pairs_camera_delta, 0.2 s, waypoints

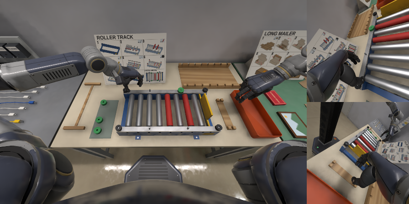R 431 -15 501, 0 56 83, -98 15 -10, 40, tips 14 19 124, 23 74 125, 6 74 126, -10 40 66, -21 39 60. L -102 -80 567, 0 55 83, -76 54 -36, 51, tips 15 -14 124, 24 -80 125, 7 -80 125, -10 -40 66, -21 -40 59. Base. Head 0 56. Camera 561, 0 -56 -83

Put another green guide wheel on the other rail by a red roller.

R: position x=+0 y=+0 z=+0 rotation rx=+0.0 ry=+0.1 rz=+0.0 grip=+1 thumb thumb_x=+0 thumb_y=+0 thumb_z=+0 index index_x=+0 index_y=+0 index_z=+0 middle middle_x=+0 middle_y=+0 middle_z=+0 ring ring_x=+0 ring_y=+1 ring_z=-1 little little_x=+0 little_y=+0 little_z=+0 | L: position x=-52 y=+6 z=-1 rotation rx=-0.3 ry=-0.1 rz=+0.1 grip=-1 thumb thumb_x=+0 thumb_y=+0 thumb_z=+0 index index_x=+0 index_y=+0 index_z=+0 middle middle_x=+0 middle_y=+0 middle_z=+0 ring ring_x=+0 ring_y=+0 ring_z=+0 little little_x=+0 little_y=+1 little_z=+1 | base forward=+0 left=+0 turn_left=+0.0 | head pan=+0.1 tilt=+0.0
